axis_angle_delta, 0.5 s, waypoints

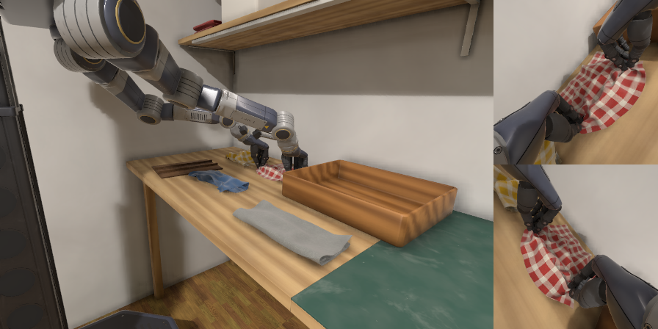R 652 -75 777, 8 3 -100, 90 44 9, 0, tips 12 40 124, 20 51 126, 4 51 125, -13 47 122, -28 49 109. L 651 95 777, 7 -2 -100, -95 31 -8, 0, tips 12 -42 124, 21 -49 125, 5 -48 124, -13 -47 122, -28 -49 109. Base. Camera 0 -721 1070, 56 78 -27, 82 -58 1

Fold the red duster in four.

right position: -0.1 0.0 0.4; rotation: 0.67 0.64 0.38 0.1; gripper: 0.0; thumb: 0.6 2.9 -1.3; index: -0.1 -1.8 -0.8; middle: 0.0 -0.9 -0.4; little: 0.0 0.0 0.0
left position: -0.1 0.0 0.6; thumb: 0.6 -2.7 -1.4; index: -0.2 1.8 -0.8; middle: 0.0 0.5 -0.3; ring: 0.0 -0.1 0.0; little: 0.0 0.0 0.0
base: 0.0 0.0 0.0
